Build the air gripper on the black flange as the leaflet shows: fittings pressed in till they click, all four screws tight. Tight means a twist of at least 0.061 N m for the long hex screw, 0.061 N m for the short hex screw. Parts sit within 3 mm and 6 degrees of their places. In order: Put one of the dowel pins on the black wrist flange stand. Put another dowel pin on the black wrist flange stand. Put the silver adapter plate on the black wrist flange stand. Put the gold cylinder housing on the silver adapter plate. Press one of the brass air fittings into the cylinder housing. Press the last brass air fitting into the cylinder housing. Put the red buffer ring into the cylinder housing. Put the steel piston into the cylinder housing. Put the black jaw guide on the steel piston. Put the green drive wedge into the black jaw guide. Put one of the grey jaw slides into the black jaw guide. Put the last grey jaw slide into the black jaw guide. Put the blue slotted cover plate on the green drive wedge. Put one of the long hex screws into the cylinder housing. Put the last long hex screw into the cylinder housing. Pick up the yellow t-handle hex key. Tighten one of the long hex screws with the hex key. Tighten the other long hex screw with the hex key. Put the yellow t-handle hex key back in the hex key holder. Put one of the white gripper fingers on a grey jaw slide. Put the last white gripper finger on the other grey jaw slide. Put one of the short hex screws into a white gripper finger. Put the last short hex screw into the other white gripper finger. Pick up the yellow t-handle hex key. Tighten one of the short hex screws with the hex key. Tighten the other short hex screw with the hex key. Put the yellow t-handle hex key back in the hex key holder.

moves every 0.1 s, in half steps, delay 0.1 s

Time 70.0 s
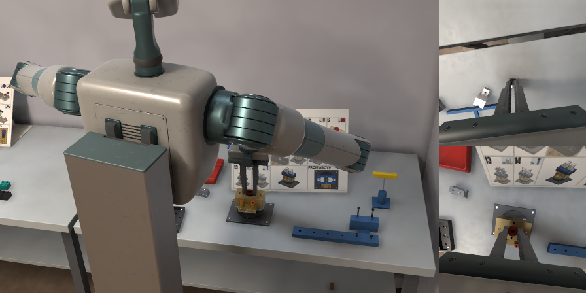C532 R515772615500600500597500477025e583704564 L404789673500600500523500597009e342672644

hold
hold
R500500497
R500502497500500500514
R500502497500500500509
hold
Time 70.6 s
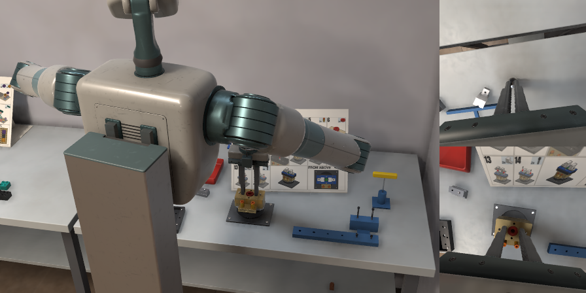C532 R515773616500600500597500477037e583704564 L404789673500600500523500597009e342672644

hold
R502496497 L500496497
R502490497 L500492497
R505480494 L504484495
R519468476500498500500 L524468486
R536462454500496500500 L551454471e516488515
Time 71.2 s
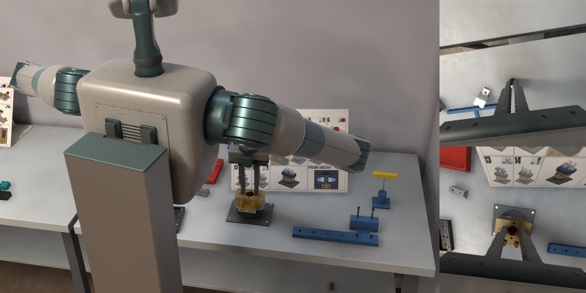C532 R515772615500600500597500477034e584703564 L405788673500600500523500597009e341671644

R560468430500494500500 L584448454e536496526
R576478410502494501540 L610452441e556502536
R586488400500494500540 L627458432
R589492394500494500534 L631460430
R586494397500494500500e571458388 L633462429
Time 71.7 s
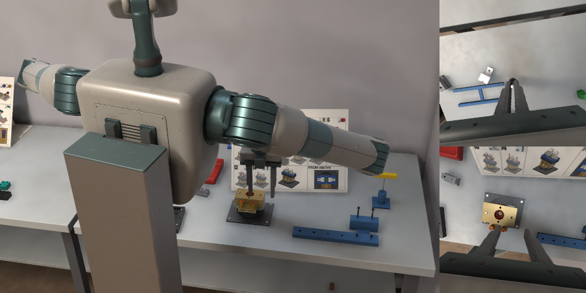C532 R528767601500600501598500481080e597698547 L423780663500600500523500597009e351671650

R581494401499494502500 L633462429
R567494418 L633462429
R550496437497496500500 L634462427e619520540
R530496462 L633464429e628516538
R515498481 L633464429
